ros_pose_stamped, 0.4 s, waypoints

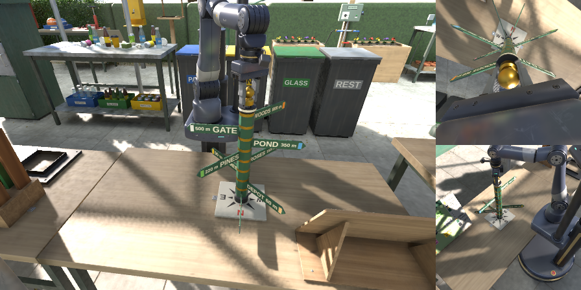R 450 205 450, 0 0 -100, 67 -75 0, 37. Base. Camera 1167 200 729, -84 -11 -54, -13 99 0
pose: {position: {x: 0.4496, y: 0.2050, z: 0.4497}, orientation: {x: 0.935, y: 0.356, z: 0.002, w: 0.001}}
gripper: {position: 0.0372}
base: {forward: 0.0000, left: 0.0000, turn_left: 0.000}

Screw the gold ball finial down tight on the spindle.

pose: {position: {x: 0.4493, y: 0.2039, z: 0.4491}, orientation: {x: 0.935, y: 0.356, z: 0.001, w: 0.001}}
gripper: {position: 0.0479}
base: {forward: 0.0000, left: -0.0001, turn_left: 0.000}
